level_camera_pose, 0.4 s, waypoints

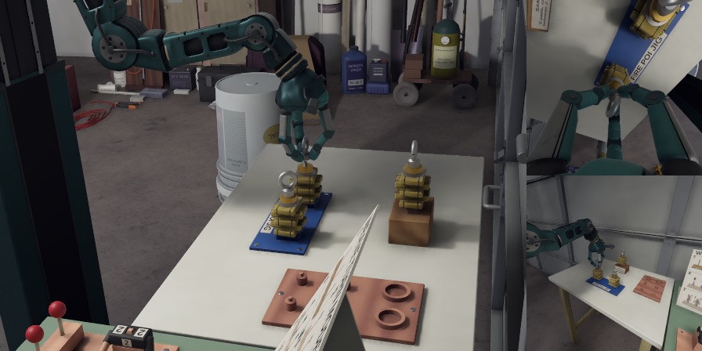R 51 530 1257, 3 100 -1, -94 3 33, 14, tips 0 -15 152, 13 7 152, -15 8 152. Base. Camera 647, -2 42 91, 100 5 0
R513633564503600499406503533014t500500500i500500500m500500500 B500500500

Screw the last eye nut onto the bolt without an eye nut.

R513634564507600497406508533001t500509496i491496496m509493496 B500500499
